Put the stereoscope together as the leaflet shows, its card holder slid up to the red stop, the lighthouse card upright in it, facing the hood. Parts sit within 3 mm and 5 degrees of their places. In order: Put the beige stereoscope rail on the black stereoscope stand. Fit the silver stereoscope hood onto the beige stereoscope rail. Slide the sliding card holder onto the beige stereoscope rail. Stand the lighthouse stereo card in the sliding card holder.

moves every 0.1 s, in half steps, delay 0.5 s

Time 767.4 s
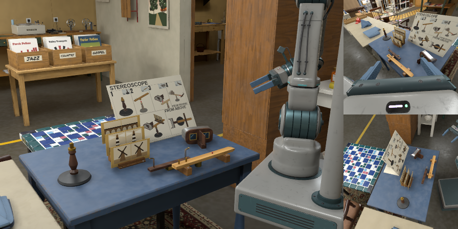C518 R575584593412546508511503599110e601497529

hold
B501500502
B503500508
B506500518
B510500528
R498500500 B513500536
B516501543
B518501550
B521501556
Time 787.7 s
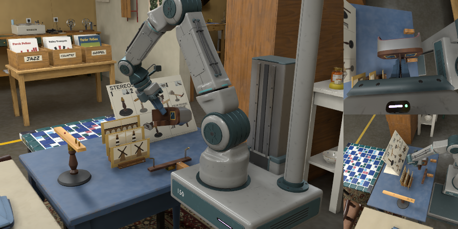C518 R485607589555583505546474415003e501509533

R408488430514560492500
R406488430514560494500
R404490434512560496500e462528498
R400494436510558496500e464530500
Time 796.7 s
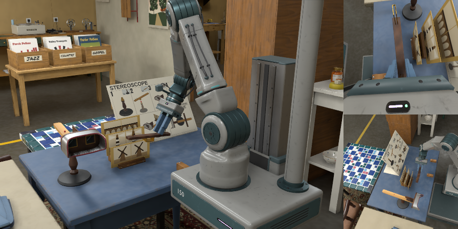C518 R478623586454583469442498581023e507511543

R402466520504504500500
R402470522504506498500
R400476526504506498500
R400480528506504498500
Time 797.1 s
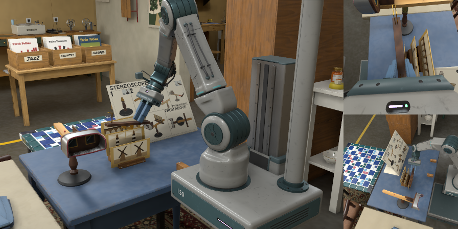C518 R458612588453583469441497581023e502511538

R400486530506504496500
R400490532504506496500
R400496534504506496500
R400500534504504496500
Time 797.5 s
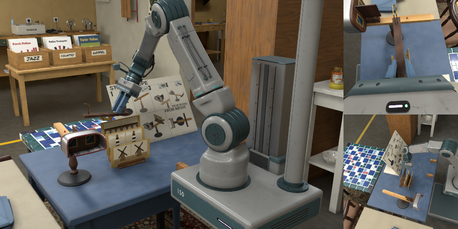C518 R437605593453584472444496583023e495515538

R400508534504504496500
R402518532504502498500
R406532528504502498500
R418544522
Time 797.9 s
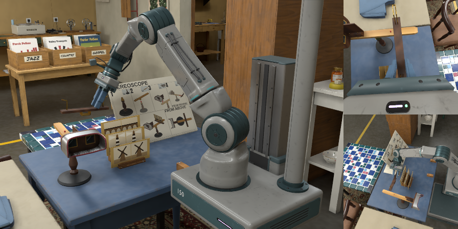C518 R416603600456586476446496584023e483524542

R446550510502500498500
R476546502
R494526498
R500508500
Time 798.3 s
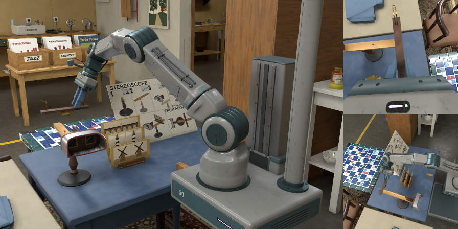C518 R395606606458589479448495585023e471542549

hold
hold
hold
hold
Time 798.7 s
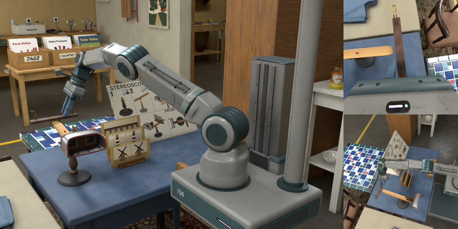C518 R387615607459589480447495585023e467552552

R502500496498500504500
R504498492496500506500
R506498488
R510500482500500502500
R514502476
R518500474
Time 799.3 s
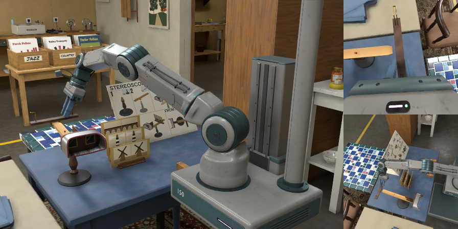C518 R387615607459589480448495585023e467551552

R522502466498500498500
R526504456
R530504452498500498500
R532504450496500498500
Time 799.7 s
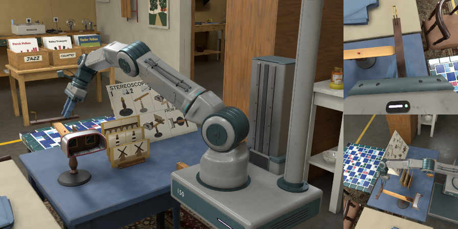C518 R389615604456587479448495585023e469545549

R532506450496500496500
R530506450496498496500
R526504458
R518502470498500498500
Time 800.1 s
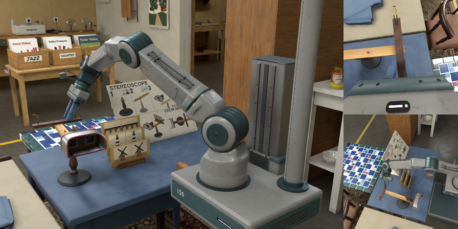C518 R394616596457587478448496585023e471537542

R510502484
hold
hold
hold
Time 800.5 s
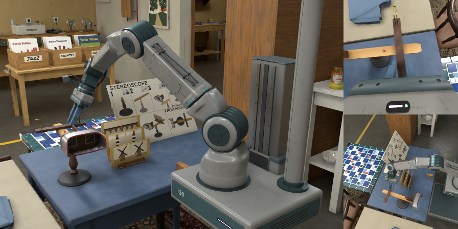C518 R400617585459588476447499585023e474529536

R502500496
R504500492
R504500490
R504500490
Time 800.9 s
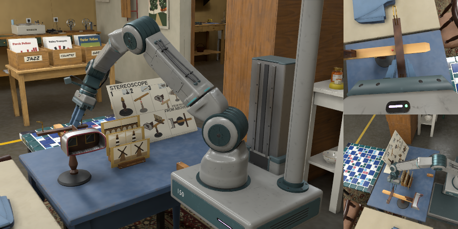C518 R402618583459588475448500585023e475528535

hold
hold
R502500498498498500500
hold
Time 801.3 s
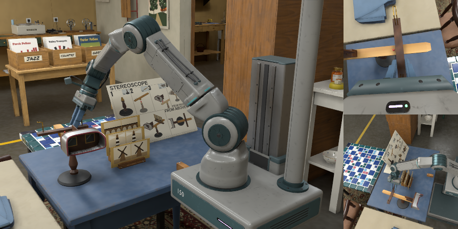C518 R403618581459588475448500585023e475527534

hold
R500500498500500500519
hold
hold
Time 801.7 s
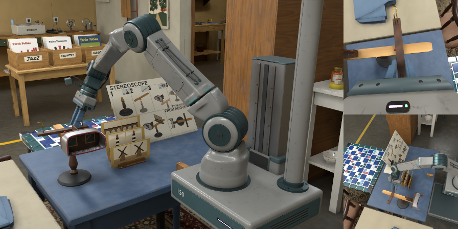C518 R403618581459588475447500585023e476527534

hold
hold
hold
R502476502
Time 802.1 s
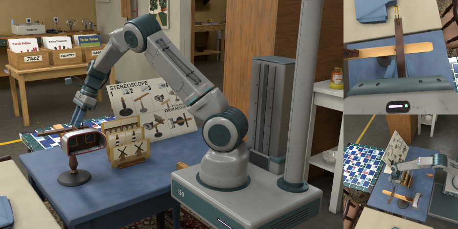C518 R403618580459588475447500585042e476527534

R508452506
R520432510498500502500
R536428516494498504500
R560450526490496506500
R582480532488494508500
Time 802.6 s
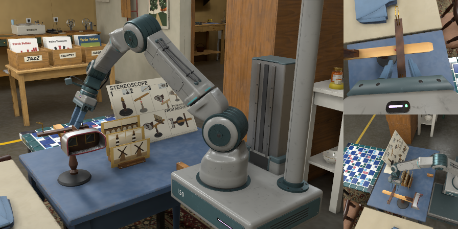C518 R403615581459588475447500585042e476526534

R592502532486496508500
R592510532488496508500
R592516530488496508500
R592518530490498508474
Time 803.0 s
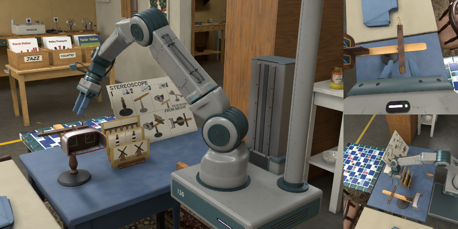C518 R411603584457586471446502584042e483521535

R590522532490500508500
R588524534492500508500
R586528538492500510500
R582532540494500512500
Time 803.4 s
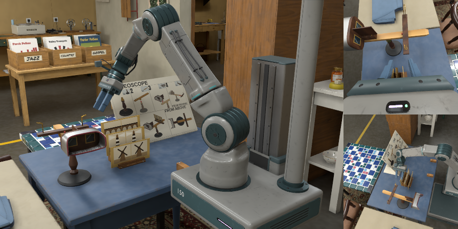C518 R430604591453580462443505582042e491519542

R576538542494500512500
R566542540494500512500
R548540532496498508500
R530536520498498504500
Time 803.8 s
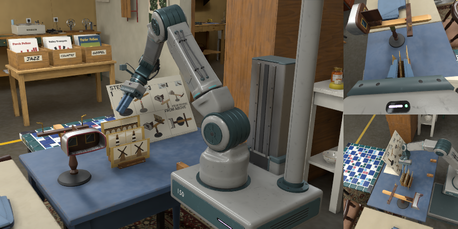C518 R449610599447574458443506582016e498520551

R512522508
hold
hold
hold
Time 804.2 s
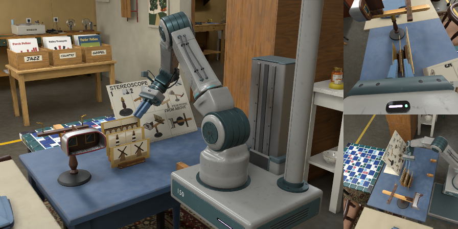C518 R464619607442567454442505581016e502527562

R496514496
R490528492500502502500
R486540488
R486542486
R486536488
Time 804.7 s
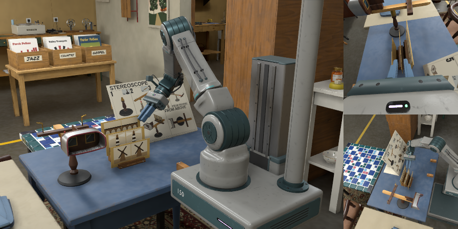C518 R465621608442567454442505581016e502529564

R488528490
hold
R500504498
hold
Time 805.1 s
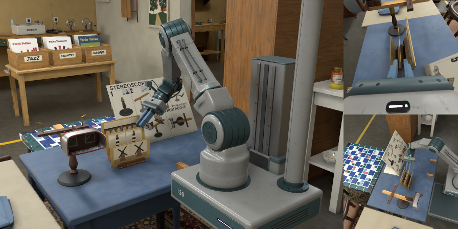C518 R462629605440566455443504582016e500532566

R500500500500500500484
hold
hold
hold
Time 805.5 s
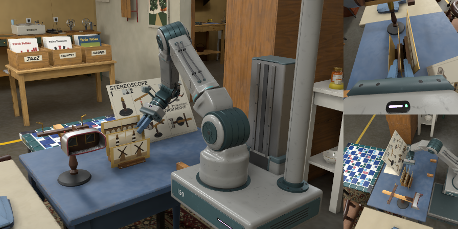C518 R461632605440566455443504582016e499534567

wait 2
R494476498
R486448494
R472426484498502502500
R458418474
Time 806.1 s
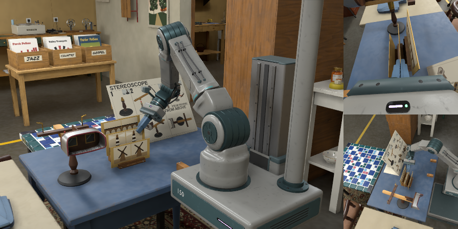C518 R461632605441566455442504582001e499534567

R444418466498502502500
R436422460
R430428456498500502500
R428432454
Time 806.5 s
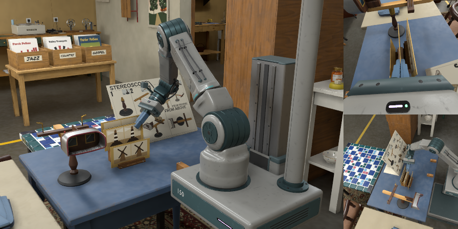C518 R457621602440566454443505582001e500529562

R424438456
R420440458
R416444462502500502500
R412448468504502502500
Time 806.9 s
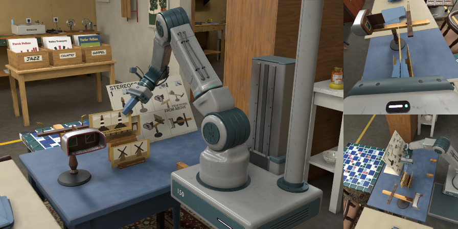C518 R443604593439565454443505582001e499520551

R408456478508506502500
R408466486508508502500
R426486492508508502500
R450504496506506502500
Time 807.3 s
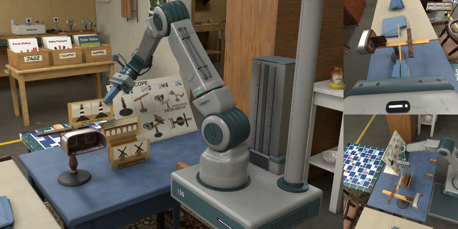C518 R426592585439565454443504582001e497515542

R474508500
R492504500500502502500
hold
hold
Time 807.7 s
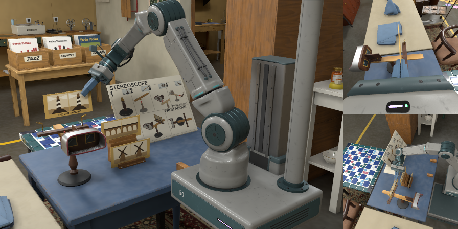C518 R408586582436567461447499585001e493516537

hold
hold
R500506500
R500512502
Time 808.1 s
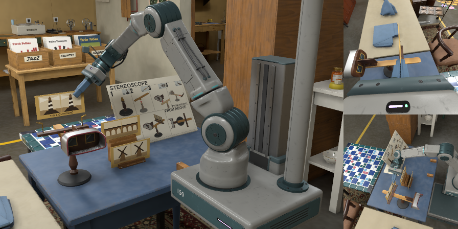C518 R406587582435566462448499586001e491516537

R498514502
R500514500
R500514500
R500512500
hold
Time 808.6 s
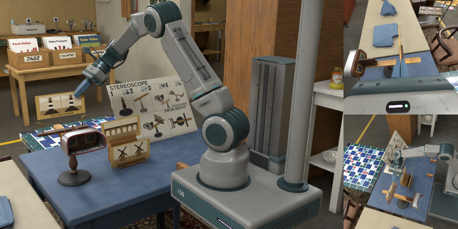C518 R406589582435566462448498586001e491517538

hold
hold
R500512500
R500524500498500498500
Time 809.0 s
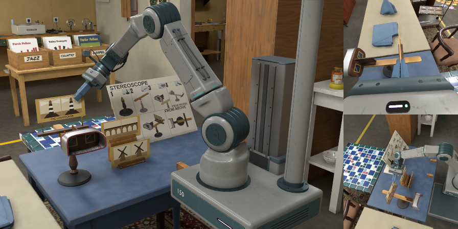C518 R406591582435566462448498586001e490518538

R500530502
R498528502498500498500
R500526500496500498500
R498522500496500498500
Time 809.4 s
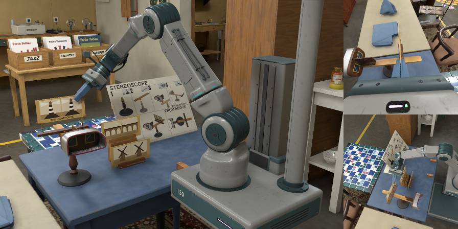C518 R406592582435566462448498586001e490518539

R498514502496500498500
R500508502496500498500
hold
R500502500
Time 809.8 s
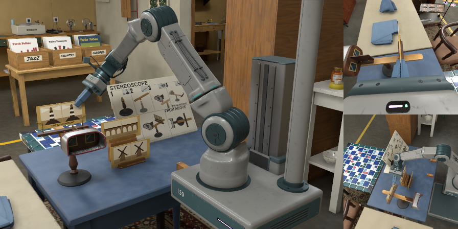C518 R406599582436567461448501586001e488520541

hold
hold
R500500500500500500515
hold
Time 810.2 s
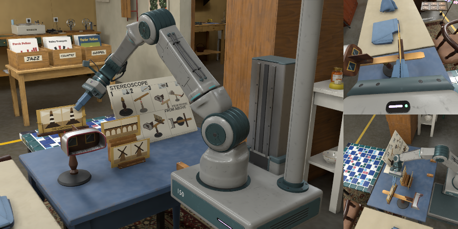C518 R406601583437566459448504586001e486522542

hold
hold
R500496500
R506482504
R514464510
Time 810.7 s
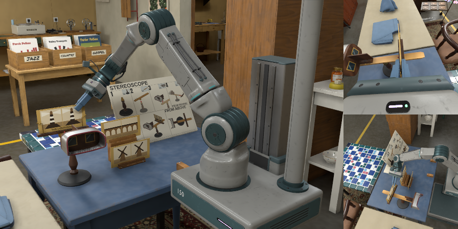C518 R406601583437566459449504586016e486522542

R524446516
R532432520
R536422524
R538418526500500500540
R538422526500500500540
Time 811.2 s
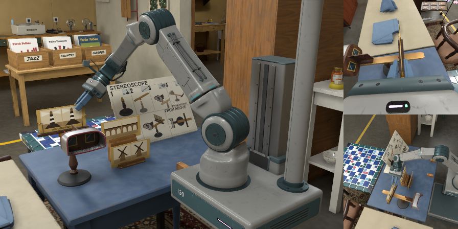C518 R406599583437566459448504586016e488521542

R536428522500500500540
R528446516500500500519
R518464512
R508482506
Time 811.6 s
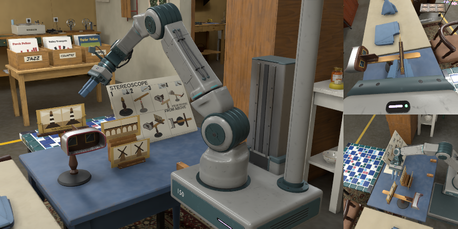C518 R413584588437566459449504586016e494516540

hold
hold
R500500500
hold
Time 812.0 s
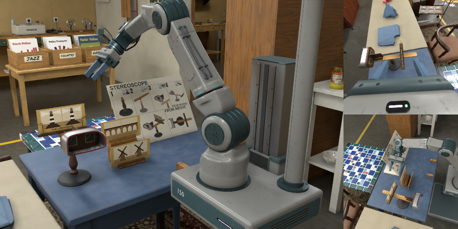C518 R420570592437567460449503586070e498514540

hold
hold
hold
hold
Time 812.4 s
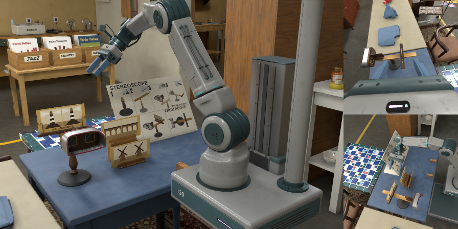C518 R421569593437566460449503586070e498514540

hold
hold
hold
hold
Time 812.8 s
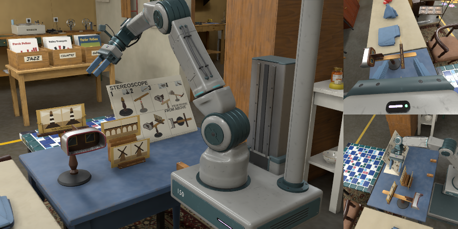C518 R421569593437566460449503586070e498514540

hold
hold
hold
hold
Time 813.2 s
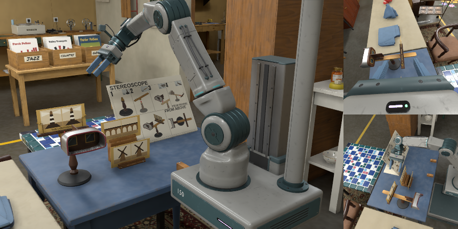C518 R421569593437566460449503586070e498514540

done
